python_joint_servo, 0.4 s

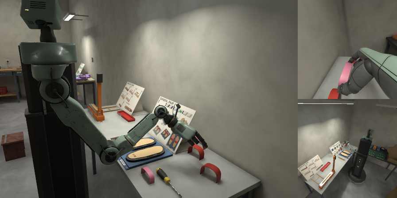R joints -86 26 101 -36 -84 94, 251 671 149, 4 70 -72, 100 -6 -1, 58, tips 20 5 149, 20 112 151, 8 54 76, -13 51 67. Torso joints 563. Base. Camera 952 -52 644, -84 48 -26, 50 87 1
arm.servo_j([-1.495, 0.445, 1.767, -0.636, -1.461, 1.645])
arm.gripper.move(0.058)
arm.move_thumb(0.020, 0.005, 0.149)
arm.move_index(0.020, 0.112, 0.151)
arm.move_middle(0.008, 0.054, 0.076)
arm.move_ring(-0.013, 0.051, 0.067)
torso.move(0.563)
base.move(0.000, 0.000, 0.000)

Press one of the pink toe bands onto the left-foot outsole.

arm.servo_j([-1.535, 0.315, 1.947, -0.651, -1.522, 1.626])
arm.gripper.move(0.043)
arm.move_thumb(0.022, 0.042, 0.145)
arm.move_index(0.022, 0.077, 0.150)
